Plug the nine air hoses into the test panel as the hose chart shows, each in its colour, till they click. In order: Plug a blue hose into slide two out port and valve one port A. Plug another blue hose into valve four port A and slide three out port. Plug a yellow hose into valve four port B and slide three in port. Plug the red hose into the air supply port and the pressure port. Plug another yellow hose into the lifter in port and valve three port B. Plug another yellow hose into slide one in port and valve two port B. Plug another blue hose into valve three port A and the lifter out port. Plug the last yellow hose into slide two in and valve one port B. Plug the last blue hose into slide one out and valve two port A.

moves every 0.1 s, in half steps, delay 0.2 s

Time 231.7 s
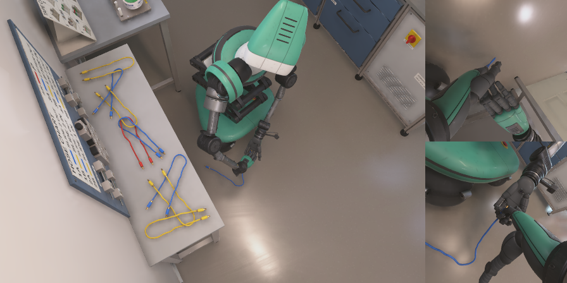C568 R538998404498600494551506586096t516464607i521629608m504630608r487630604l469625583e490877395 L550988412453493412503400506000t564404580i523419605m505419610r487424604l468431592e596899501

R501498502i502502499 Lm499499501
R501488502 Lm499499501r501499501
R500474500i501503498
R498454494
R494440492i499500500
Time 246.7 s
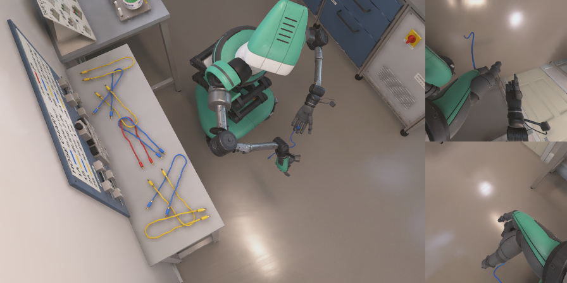C568 R599920378567572519459557429072t515488623i516606623m506544575r490540566l479539560e506828375 L608896419453493412503400506000t564404580i523419605m505415611r487421606l468431592e638875547

R499456498e483480516 L500456500r501501501e488454503
R498454501e488472518 L499454503e486452502
R500444500499500498500e486464519 L500444500500500500500e488446503
R500440500e486462519 L498440501e490444502
R499446498e491460519 L500446500r500500499e489446500
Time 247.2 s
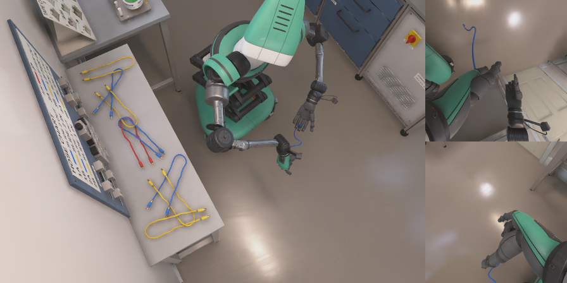C568 R599906378568571519460557428072t515488623i516606623m506544575r490540566l479539560e502823379 L608883419453493412502400507000t564404580i523419605m505416611r487422606l468431592e635865547

R500454500e495460519 L500454500e487448501
R500456500e497458519 L500458500e487448501
R498456501e497458519 L500456500e488448503
R500456500e499458518 L498456501m499500499e487448501
R500456500e499458518 L498456501e489448500
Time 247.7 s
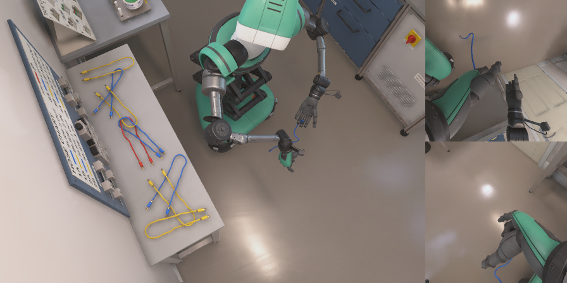C568 R599895378568571518460557429072t515488623i516606623m506544575r490540566l479539560e500812384 L608872419453493412502400507000t564404580i523419605m505416611r487422606l468431592e633851548

R498458501e499460518 L500456500e490448502
R499456503e499458518 L503456501e490448502
R501456502e499458518 L500458500e489448500
R500454500e499458518 L498456501m500499500e489448500
R498458501e499460518 L500456500e489448500
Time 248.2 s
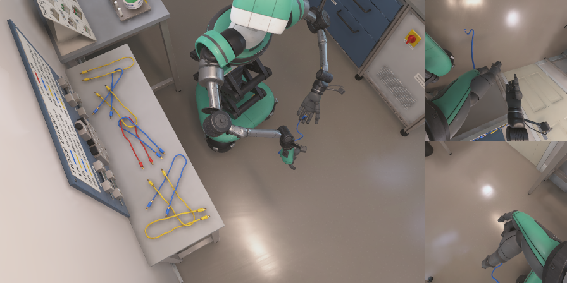C568 R599883378568571519460557428072t515488623i516606623m506544575r490540566l479539560e500802388 L608860419453493412502400507000t564404580i523419605m505416610r487422606l468431592e630838548

R498458501e501458517 L500456500e489448500
R498458501e501458519 L500458500m500500501e491448499
R500454500e501458517 L498454501e491448499
R500458500501500502500e501462517 L498456501e492450501
R499458503e501462517 L498458501e492452501
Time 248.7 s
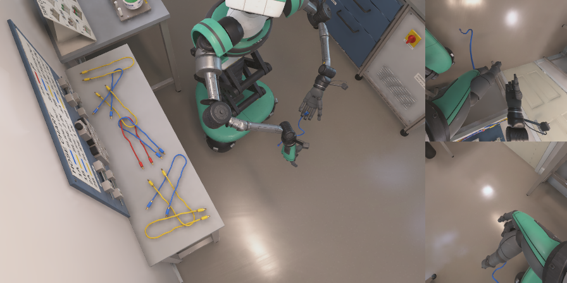C568 R599874378568571518460557428072t515488623i516606623m506544575r490540566l479539560e499791393 L608850419453493412502400507000t564404580i523419605m505415611r487422606l468431592e627825548

R498460501e500462515 L501460502e491452499
R500458500e498462516 L501458502r500500501e493450499
R500460500e501466517 L500460500501500502500m500501500e493452499
R499462503e500466515 L500460500e493452499
R498468501e501470517 L500466500e490454498
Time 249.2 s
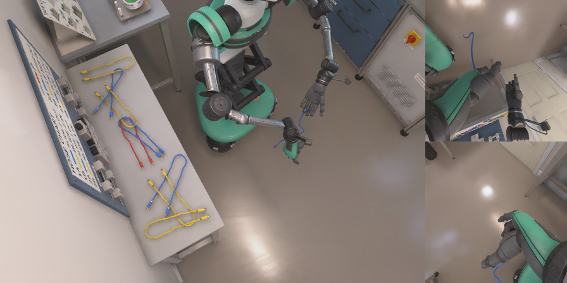C568 R599862378567572519459557429072t515488623i516606623m506544575r490540566l479539560e500782397 L608839419453492412503400507000t564404580i523419605m505416611r487421606l468431592e625813548

R498478501e502478516 L500476500502500499500e493462499
R500488500e500490511 L498488501r500501499e495476498
R498498501503500501500e500502504
hold
Lm499500499
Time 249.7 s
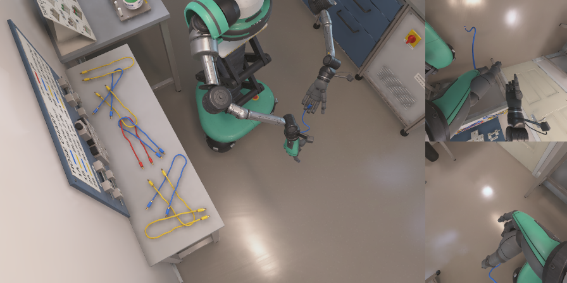C568 R598859379567572520459558429072t515488623i516606623m506544575r490540566l479539560e500777400 L608836419453493412503400506000t564404580i523419605m505416611r487422606l468431592e624806547

hold
hold
hold
hold
Lr500499500
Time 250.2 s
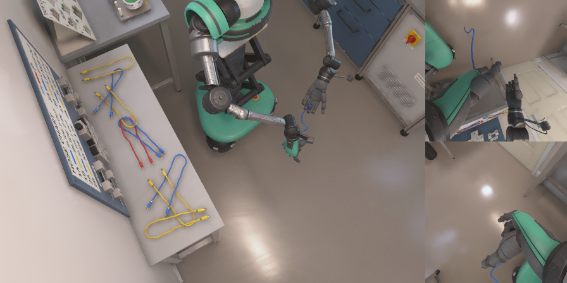C568 R598859378567572520459558429072t515488623i516606623m506544575r490540566l479539560e500778400 L608835419453493412502400506000t564404580i523419605m504416610r487422606l468431592e624806547

hold
Lm500500501
L500498500
hold
Lr501500500
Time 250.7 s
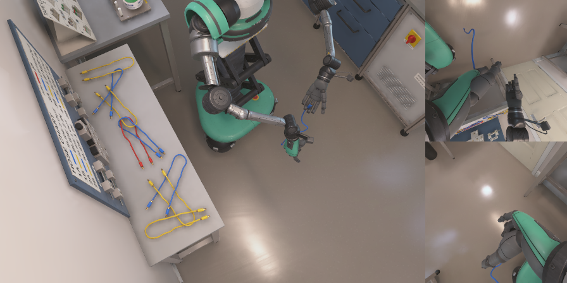C568 R598859378567572520459558429072t515488623i516606623m506544575r490540566l479539560e500778400 L608835419453493412502400506000t564404580i523419605m505416611r486421606l468431592e624806547

hold
hold
hold
Lm501500500
hold
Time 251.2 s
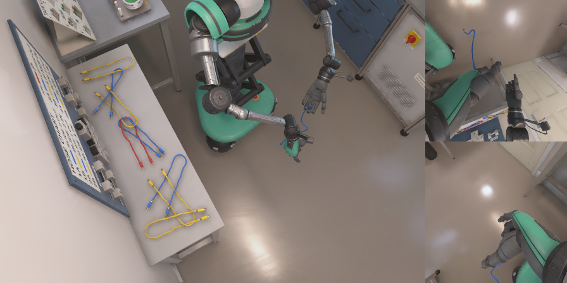C568 R598859378567572520459558429072t515488623i516606623m506544575r490540566l479539560e500778400 L608835419453493412502400506000t564404580i523419605m505416611r487421606l468431592e624806547

Lr500501501
Lm499500499
hold
hold
Lr500500499
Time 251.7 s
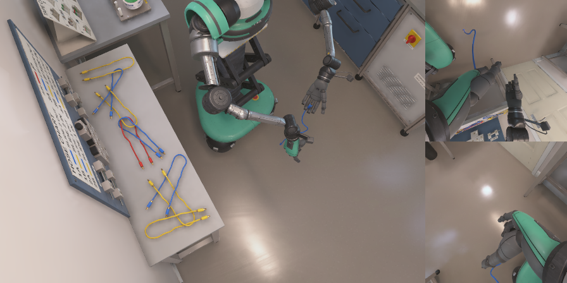C568 R598859378567572520459558429072t515488623i516606623m506544575r490540566l479539560e500778400 L608835419453493412503400506000t564404580i523419605m505416611r487422606l468431592e624806547

hold
hold
Lm500501501
hold
hold
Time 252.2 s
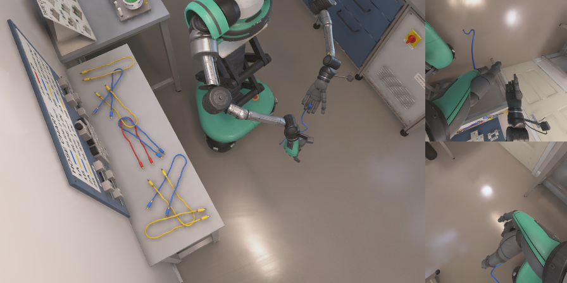C568 R598859378567572520459558429072t515488623i516606623m506544575r490540566l479539560e500778400 L608835419453493412502400506000t564404580i523419605m505416611r487422606l468431592e624806547

hold
hold
hold
Lm499500500
hold
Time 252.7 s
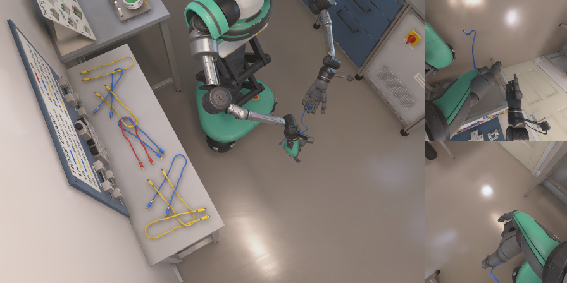C568 R598859378567572520459558429072t515488623i516606623m506544575r490540566l479539560e500778400 L608835419453493412502400506000t564404580i523419605m505416611r487422606l468431592e624806547

hold
hold
hold
Lm500500499
hold
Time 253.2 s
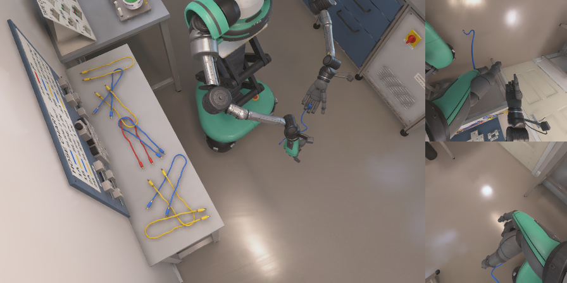C568 R598859378567572520459558429072t515488623i516606623m506544575r490540566l479539560e500778400 L608835419453493412502400506000t564404580i523419605m504416611r487422606l468431592e624806547

Lr501500501
hold
hold
hold
Lm500500501
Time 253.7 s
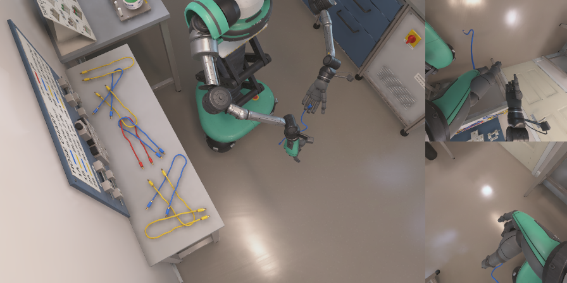C568 R598859378567572520459558429072t515488623i516606623m506544575r490540566l479539560e500778400 L608835419453493412502400506000t564404580i523419605m505416610r487421606l468431592e624806547

Lr500501499
hold
hold
hold
hold
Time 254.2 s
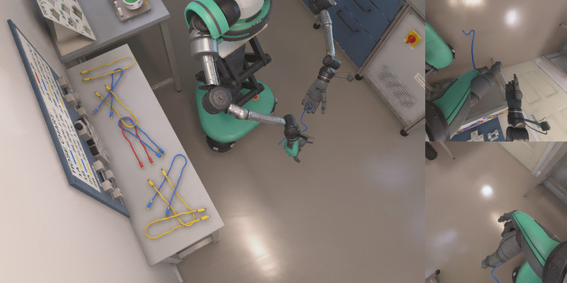C568 R598859378567572520459558429072t515488623i516606623m506544575r490540566l479539560e500778400 L608835419453493412502400506000t564404580i523419605m505416611r487422606l468431592e624806547

hold
Lr500499500
hold
hold
Lm499500499
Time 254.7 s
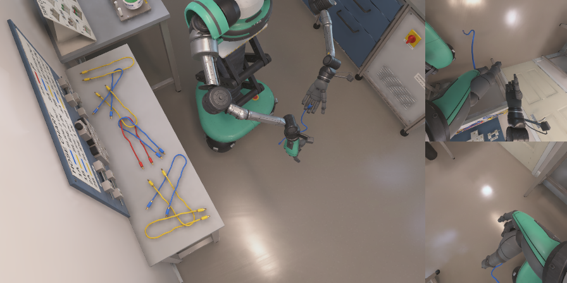C568 R598859378567572520459558429072t515488623i516606623m506544575r490540566l479539560e500778400 L608835419453493412502400506000t564404580i523419605m505416611r487422606l468431592e624806547

hold
hold
hold
Lm500501500
hold
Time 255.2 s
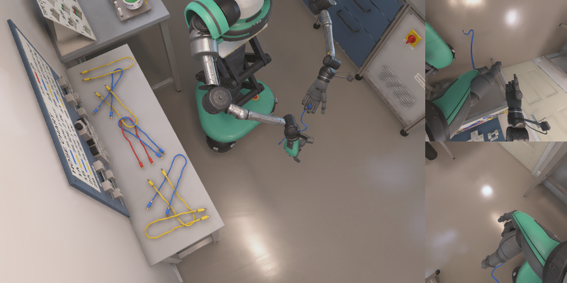C568 R598859378567572520459558429072t515488623i516606623m506544575r490540566l479539560e500778400 L608835419453493412502400506000t564404580i523419605m504416610r487421606l468431592e624806547

hold
Lm500501501
Lr500501500
hold
hold
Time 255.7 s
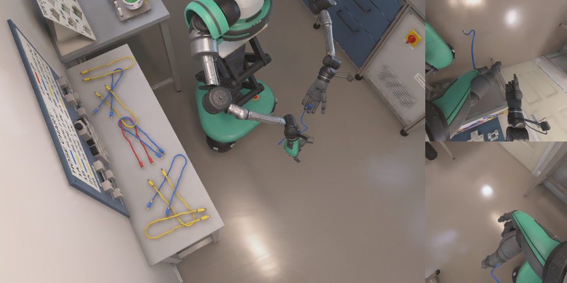C568 R598859378567572520459558429072t515488623i516606623m506544575r490540566l479539560e500778400 L608835419453493412502400506000t564404580i523419605m505416611r487422606l468431592e624806547

hold
hold
Rt500504501i499496501 L501466502498498501500m500499500r500500501
Rt500512502i499486502 L503430501
Rt500515500i500482496 L505398502496498502500
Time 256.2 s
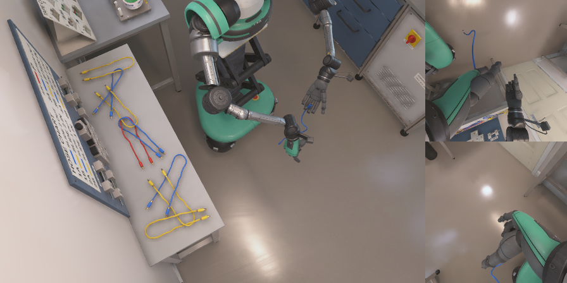C568 R598859378567572520459558429070t515489623i515605624m506544575r490540566l479539560e500778400 L608834419454493412503400507000t564404580i523419605m505416611r487422606l468431592e624805548

R501496502500502500500t500514496i500485493 L503388503495498504500
R498486510512508502500t500512490i500488486 L505380502494498502500m500500499r501500499
R494472522526516505500t501512484i501489487 L504378500494498502500
R489458531541524505500t501510487i502490491 L504376500494498502500
R489450537550528505500t501511491i502490496 L503378501494498502500
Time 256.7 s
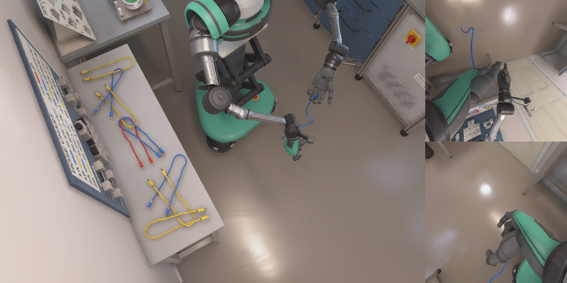C568 R598855381567570522453564439032t516513612i516577610m506544575r490540566l479539560e499777400 L610802420456488411505401511000t564404580i523419605m505416611r487422606l468431592e630798548

R488444539553530508500t501510497i501494499 L503380503494496502500
R487444542556530509500t500505499i500495500 L505378502493496503500
R487444542556530509500 L505378502493498503500m499500501
R487444542555530508500i500498500 L503378501494498502500
R486444540555530508500t500501500 L503378501494498502500m499501501r499500500
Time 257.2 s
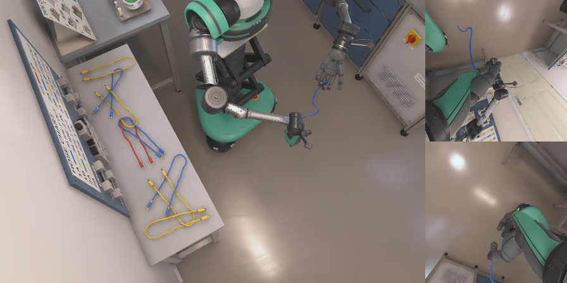C568 R595843390570563533439577482018t516523606i517568608m506544575r490540566l479539560e497774399 L611775420459483410506401515000t564404580i523419605m505416611r487422606l468431592e636790544

R486444540557532507500t501502500 L503378501494498502500
R486444540557532507500t500500499i500498500m500500499 L504378500494498502500
R486444540555532508500t501504499i501495498m500500498r500500498l500500498 L504378500494496502500
R486446540555530508500t500501500i500499500m499500500r500500501l500500499 L505378502493496503500m500501499r501500500
R486446540557530507500t500504500i500498499m500500499r500500499 L503378503493496503500
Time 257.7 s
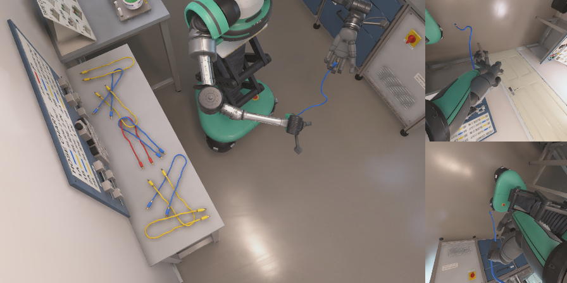C568 R592827401578549538438567540014t517526606i518565607m506543573r490540565l479539559e492774398 L612741420462478410508402520000t564404580i523419605m504416612r486422606l468431592e640780534

R486446540557530507500t500500501i499503501m500500501r500500501l500500501 L503380503494498502500
R486444538555532508500 L504380500494498502500
R486444538555532508500 L504378500494496502500
R486444538555532508500i500501500 L503378501494496502500m500499500
R487446538554530506500 L503380503494496502500
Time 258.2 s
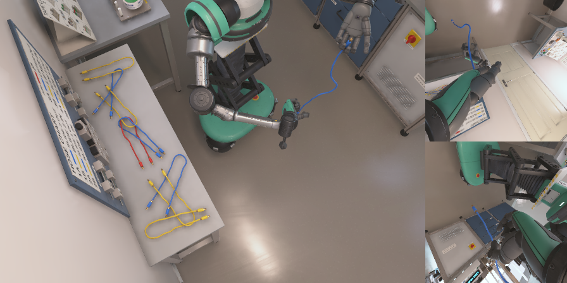C568 R590814410585538536450539577014t517526607i517567608m506543574r490540566l478539559e484777399 L614714420465474410509404524000t564404580i523419605m505417611r487422606l468431592e642765522

R488450535550528505500 L503386501494496502500
R491460530541522505500 L503406501494496502500m500500501
R491472521529516503500 L503432501
R496486510518508501500 L503464501
hold
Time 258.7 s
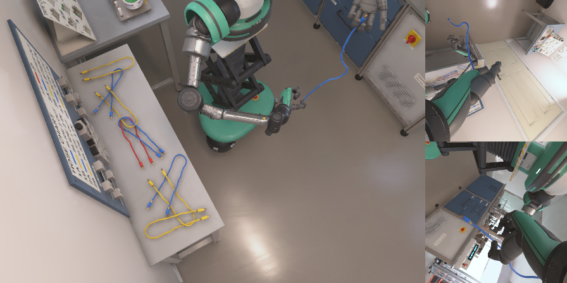C568 R587802418591530529469502595014t517526607i517568608m506543574r490540566l478539560e474779401 L615687421467470410510405528000t564404580i523419605m505416611r487422606l468431592e639748514

R501500502502500499500
hold
L501498502
hold
Lm500501499
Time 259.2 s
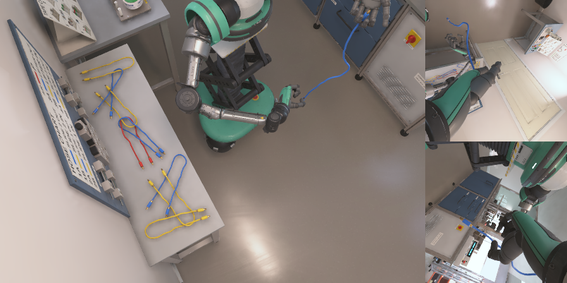C568 R587802418591529530469500595014t517526607i517568608m506543574r490540566l478539560e473779401 L615687421468470410510405529000t564404580i523419605m505416612r487422606l468431592e639747514

hold
hold
B500500498
R500498500 B501500495
Lr500500501 B502501492
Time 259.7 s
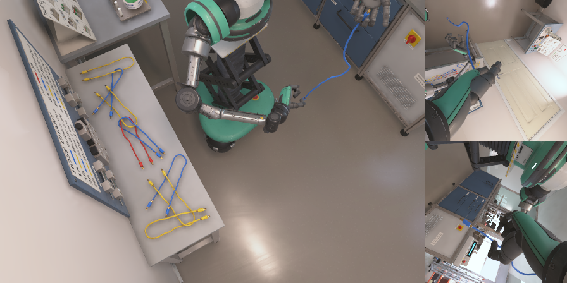C568 R587802418591529529469500595014t517526607i517568608m506543574r490540566l478539560e473779401 L614686420467469411510405529000t564404580i523419605m505416611r487422606l468431592e639747514

B503501490
B503501488
L500500500m499500501 B503501487
Lr500500499 B503502485
B504501483
